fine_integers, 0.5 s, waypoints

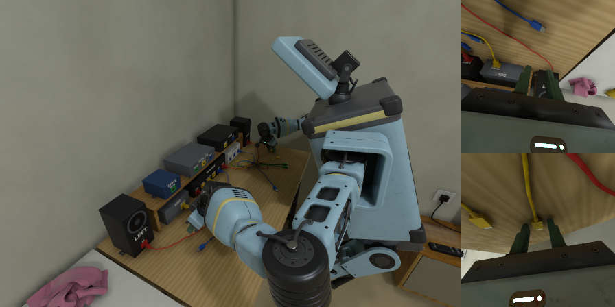R 451 -472 17, -19 -47 -87, 93 -37 0, 35. L 460 409 139, 50 0 -87, 0 100 0, 28. Base. Camera 105 805 706, 41 -78 -48, -89 -46 -1
45093,-47207,1721,23013,15613,-6188,3481,46024,40910,13866,37,26168,-28,2781,0,0,0

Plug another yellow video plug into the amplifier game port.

45095,-47156,2070,22933,15702,-6168,0,46038,40921,13850,38,26169,-28,2781,22,-1,4
